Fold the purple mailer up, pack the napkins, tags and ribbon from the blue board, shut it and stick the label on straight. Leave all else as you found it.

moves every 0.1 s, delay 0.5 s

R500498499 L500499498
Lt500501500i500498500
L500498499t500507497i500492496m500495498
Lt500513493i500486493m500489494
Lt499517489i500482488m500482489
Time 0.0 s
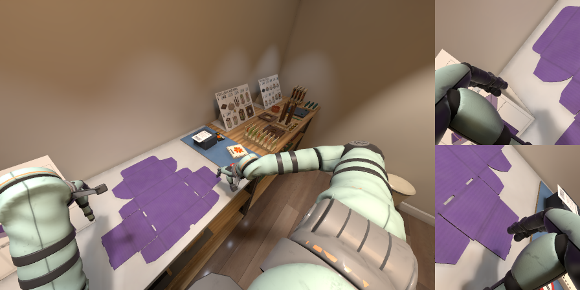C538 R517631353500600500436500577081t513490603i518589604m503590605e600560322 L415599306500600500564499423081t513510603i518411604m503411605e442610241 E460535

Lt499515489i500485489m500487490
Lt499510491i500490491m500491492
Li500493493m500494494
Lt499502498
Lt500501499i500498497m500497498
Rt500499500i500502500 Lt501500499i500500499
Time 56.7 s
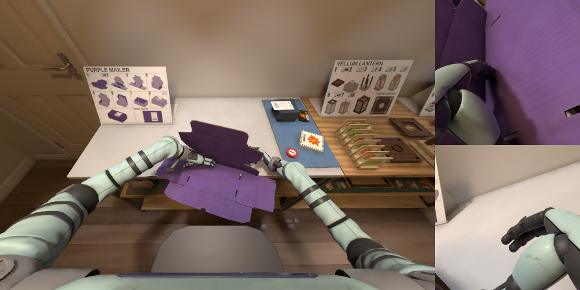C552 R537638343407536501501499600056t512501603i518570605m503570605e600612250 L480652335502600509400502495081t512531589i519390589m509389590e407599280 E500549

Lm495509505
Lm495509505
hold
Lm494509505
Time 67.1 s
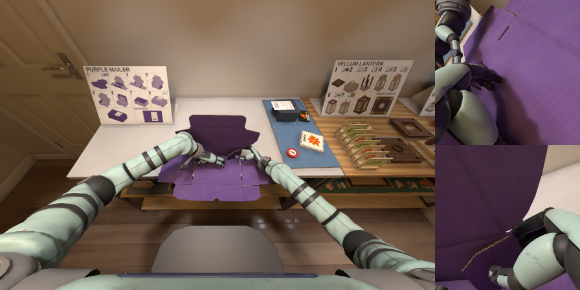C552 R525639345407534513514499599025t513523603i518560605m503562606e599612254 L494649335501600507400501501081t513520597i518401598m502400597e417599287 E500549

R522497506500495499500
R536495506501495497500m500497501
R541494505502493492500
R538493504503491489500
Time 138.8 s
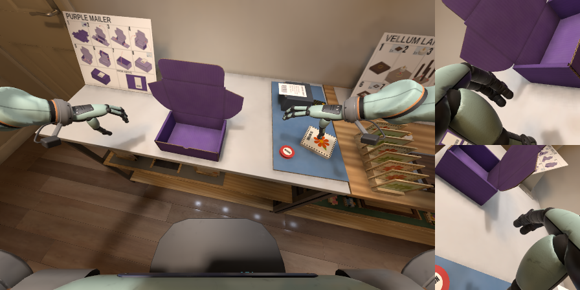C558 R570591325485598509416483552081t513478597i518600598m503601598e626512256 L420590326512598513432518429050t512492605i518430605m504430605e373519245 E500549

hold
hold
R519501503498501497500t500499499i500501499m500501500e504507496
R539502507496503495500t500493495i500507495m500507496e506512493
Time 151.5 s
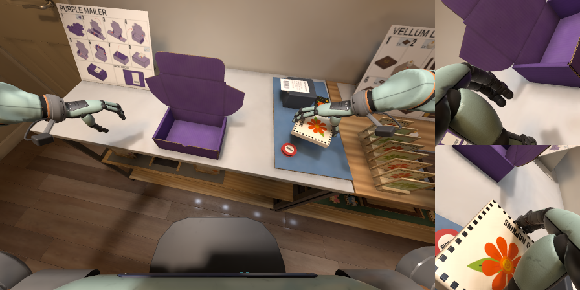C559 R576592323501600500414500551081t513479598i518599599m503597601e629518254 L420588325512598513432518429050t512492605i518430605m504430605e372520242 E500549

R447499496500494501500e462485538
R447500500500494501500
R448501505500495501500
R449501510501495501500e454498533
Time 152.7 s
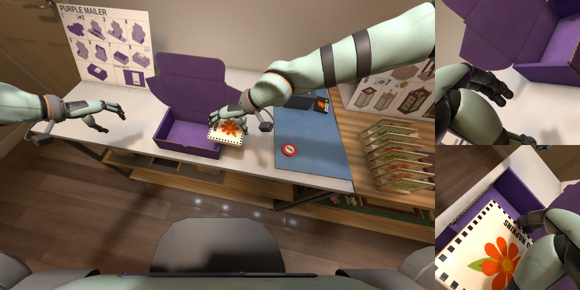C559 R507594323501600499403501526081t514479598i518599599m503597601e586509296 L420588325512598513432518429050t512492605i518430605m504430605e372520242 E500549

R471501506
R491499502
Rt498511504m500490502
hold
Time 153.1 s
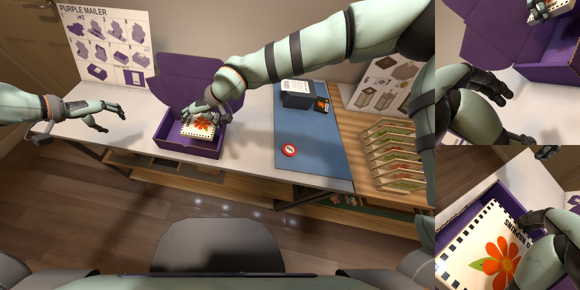C559 R482596330501600499402502521081t514480598i518599598m504598601e562517305 L420588325512598513432518429050t512492605i518430605m504430605e372520241 E500549

hold
R501499499500500501500
R501509500
R501526502
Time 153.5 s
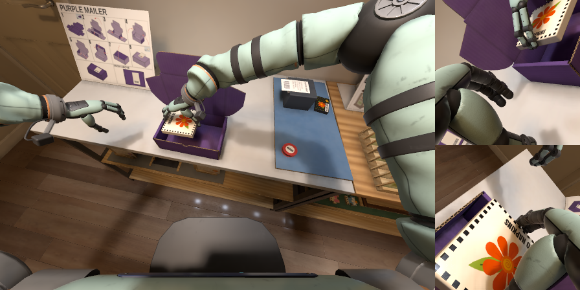C559 R472597332501600500402501522081t514480598i518599598m504598601e556520305 L421588325512598513432518429050t512492605i518430605m504430605e372520241 E500549

R501537502
R501539500
R501533499
R501523499
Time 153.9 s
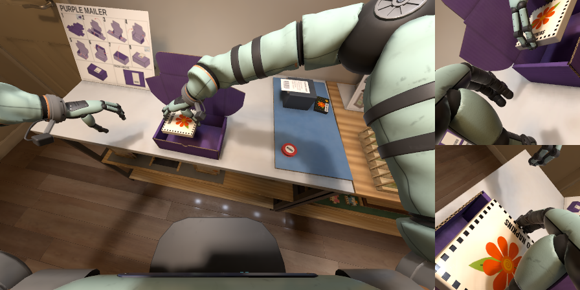C559 R472597333500600500402500522081t513480598i517599598m503598601e556520305 L420588325512598513432518429050t512492605i518430605m504430605e372520241 E500549

R501512498
R501504498
hold
R501500499
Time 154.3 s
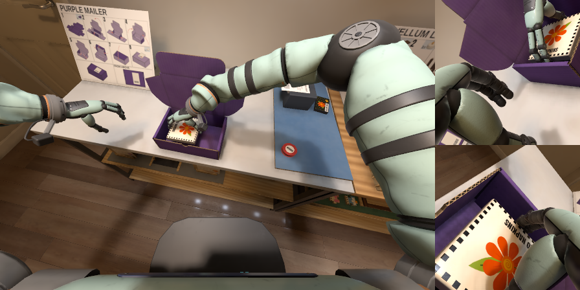C559 R472614333500600499402500521081t513480598i517599598m503598601e553532307 L420588325512598513432518429050t512492605i518430605m504430605e372520241 E500549

hold
R501499499500500500500
hold
hold
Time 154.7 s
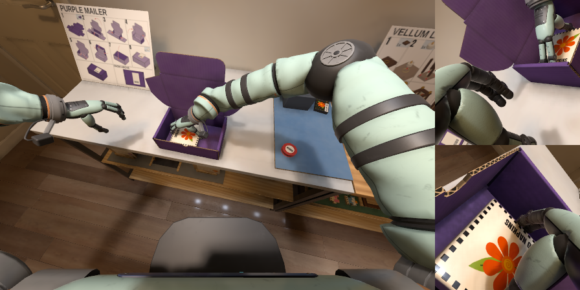C559 R472619334499600500402499522081t513480598i517599598m503598601e552535308 L420588325512598513432518429050t512492605i518430605m504430605e372520242 E500549

hold
Rt498506503i500493503m500494502
Rt500501500i500499500m500499500
Rt499499500i500501500m500501500
Rt501499499i500501499m500501499
Rt500497498i500501499m500501498
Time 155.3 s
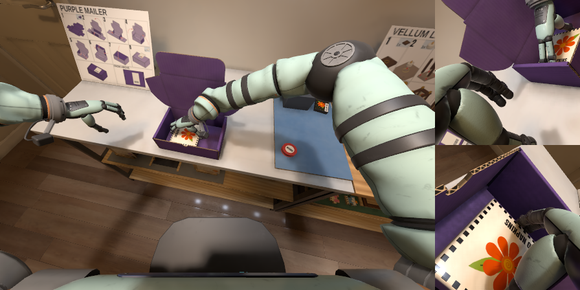C559 R472619334498600500402498522081t512480598i517600598m503598601e552535308 L420588325512598513432518429050t512492605i518430605m504430605e372520242 E500549

Rt503497498i500501499m500501498
Rt498493494i500506495m500506494
Rt499492493i500507494m500508493
Rt498493493i500505495m500508494
Rt500498497i500501498m500504497
Rt500500501i500499500m500501500
hold
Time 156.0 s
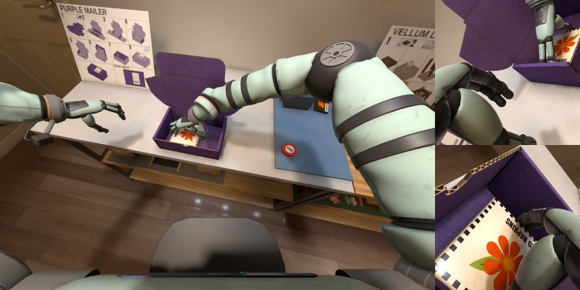C559 R472619334499600500402499522081t514477596i518603596m503601598e552535308 L420588325512598513432518429050t512492605i518430605m504430605e372520242 E500549

R501490499t500501501
R501471499500500499500
R503454498
R507448495500501500500
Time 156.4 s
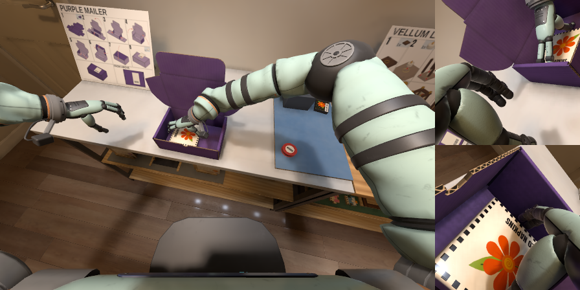C559 R472619334499600500402499522081t513469589i518608591m503609592e552535308 L420588325512598513432518429050t512492605i518430605m504430605e372520241 E500549

R515453492500503500500
R530467489500508500500e514452484
R543480486499512500500e505441475
R549489485499515499500
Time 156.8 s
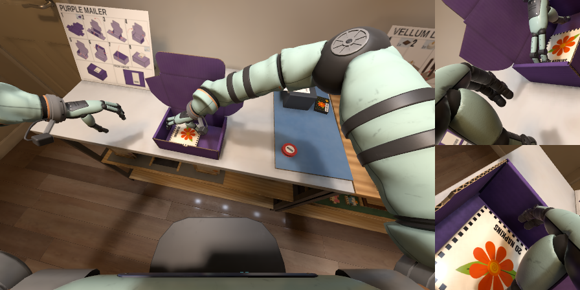C559 R472608334500600500402500522081t513470590i518608591m503609593e554527306 L421588325512598513432518429050t512492605i518430605m504430605e372520241 E500549

R552494486500516499500
R553496486500517499500
R552497487499517499500
R550498487499516499500e520485485
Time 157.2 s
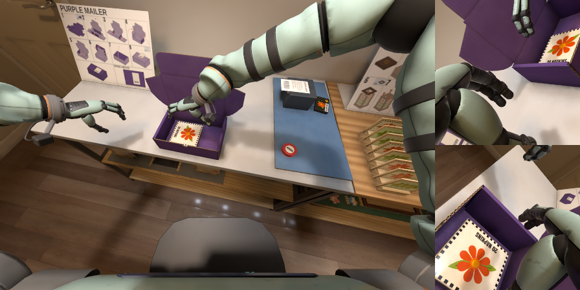C559 R484593330499600500405499532081t513470590i518608591m503609593e559504299 L420588325512598513432518429050t512492605i518430605m504430605e372520242 E500549

R549498487500515499500e538494490
R551497488500515499500e555502491
R553497491500516499500e563509489
R553498500499517499500e561515486
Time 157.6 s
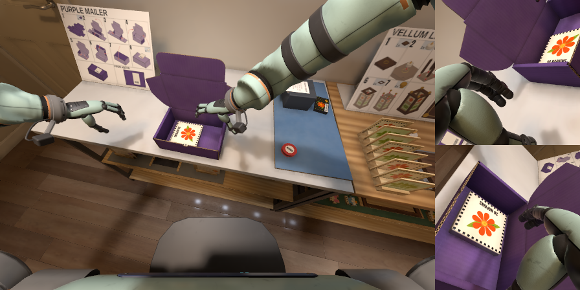C559 R506591324499600500417499555081t513470590i518608591m503609593e561488288 L420588325512598513432518429050t512492605i518430605m504430605e372520242 E500549

R551500511499518499500e552519486
R548500521499517499500e540518487
R546500527499516499500e530516489
R545500529500516499500e523514492
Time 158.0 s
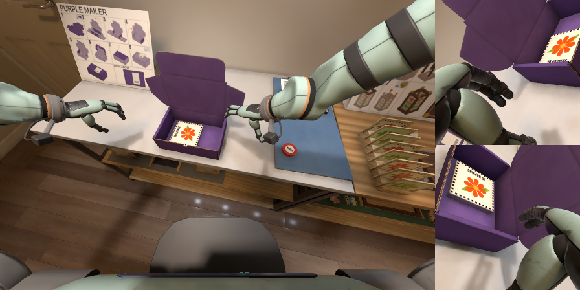C559 R528590320499600501432498573081t513470590i518608591m503609593e584488282 L420588325512598513432518429050t512492605i518430605m504430605e372520242 E500549

R544499529501517499500e519514494
R545498529501517499500e518516495
R545499529500516499500e517520497
R545499530500516499500e515519498
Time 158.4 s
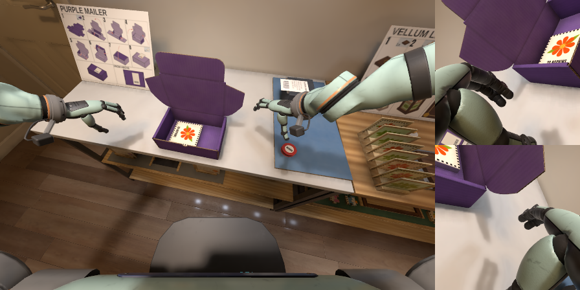C559 R548590328499600500453500588081t513470590i518608591m503609593e603495276 L420588325512598513432518429050t512492605i518430605m504430605e372520242 E500549

R545500529500517499500e513520500
R544499529501517499500e512522502
R544499529501517499500e509521504
R545498529501516500500e505521508
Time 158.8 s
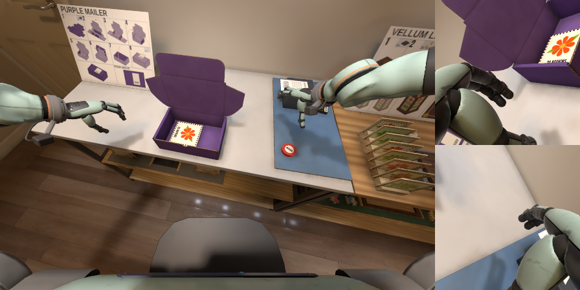C559 R567590342499600500476500597081t513470590i518608591m503609593e612502273 L420588325512598513432518429050t512492605i518430605m504430605e372520242 E500549

R545499529501516500500e502521511
R544499529501517499500e497517514
R543500529501517499500e491513519
R542505528501516499500
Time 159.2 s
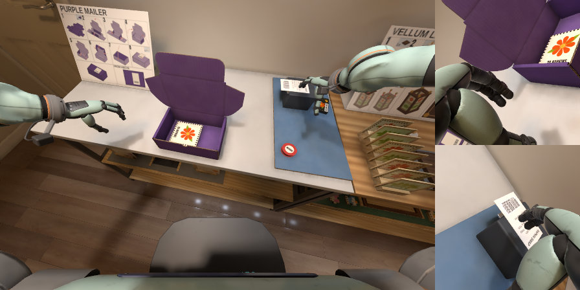C559 R584590353500600499498501600081t513470590i518608591m503609593e616509273 L420588325512598513432518429050t512492605i518430605m504430605e372520242 E500549

R538513525501514499500
R525530516501509499500
R511539507501504499500
R503526501
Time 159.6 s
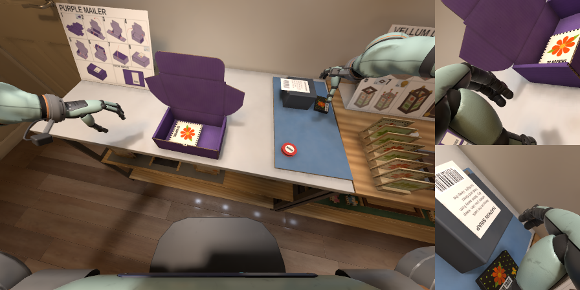C559 R606590368499600499526501597081t513470590i518608591m503609593e616518278 L420587325512598513432518429050t512492605i518430605m504430605e372521241 E500549

R501508499
hold
hold
hold
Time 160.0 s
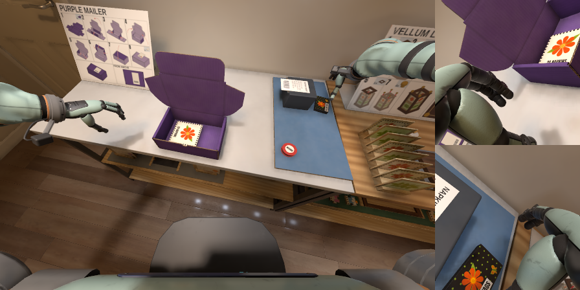C559 R617602376499600499540501592081t513470590i518608591m503609593e612527286 L420588325512598513432518429050t512492605i518430605m504430605e372521241 E500549

R500501499
R504515498500501500500
R507528496500502500500
R505528497e493516509
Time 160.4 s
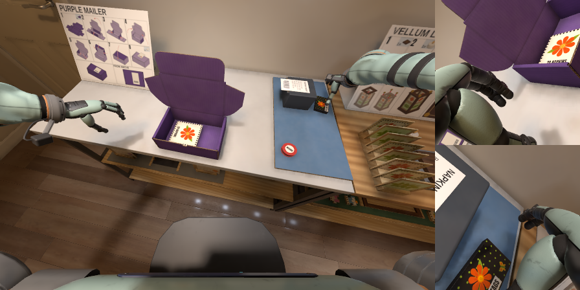C559 R617604376500600500540500592081t513470590i518608591m503609593e612528287 L420588325512598513432518429050t512492605i518430605m504430605e372521241 E500549

R502520498
R501509498
hold
hold
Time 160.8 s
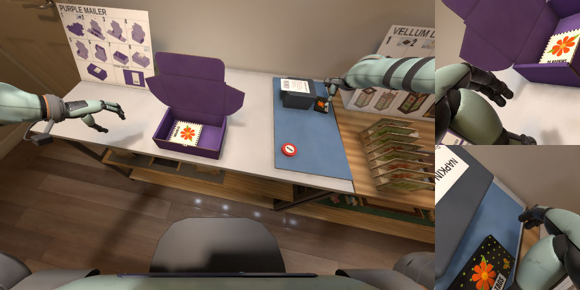C559 R619611375500600500541500591081t513470590i518608591m503609593e611532288 L420588325512598513432518429050t512492605i518430605m504430605e372521241 E500549

hold
hold
hold
hold
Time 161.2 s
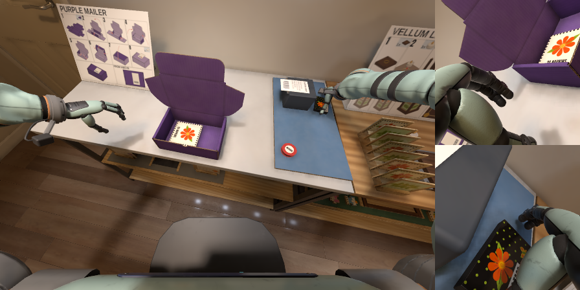C559 R620617375500600500541500591081t513470590i518608591m503609593e610535290 L420588325512598513432518429050t512492605i518430605m504430605e372520242 E500549

R499498498
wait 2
Rt500502502i500499501m500497502
Rt500508507i500493506m500491507
Rt500511508i500490508m500487509
Rt500510507i500489508m500488508
Ri500488508m500487507
